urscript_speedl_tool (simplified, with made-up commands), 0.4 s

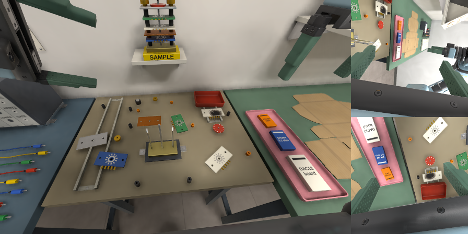R 268 118 226, 0 100 0, -100 0 -9, 110. L -149 90 222, 86 40 31, 44 -89 -8, 110. Base. Head -5 48. Camera 433, 0 74 67, 100 0 0

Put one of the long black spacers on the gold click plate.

right: speedl(in_tool([0.000, 0.000, 0.000, 0.00, 0.00, 0.00]), a=5)
right: rq_move(0)
left: speedl(in_tool([-0.009, -0.198, -0.036, 0.82, -0.02, 0.56]), a=5)
left: rq_move(0)
set_base([0.000, 0.000, 0.000])
set_head([0.00, 0.00])
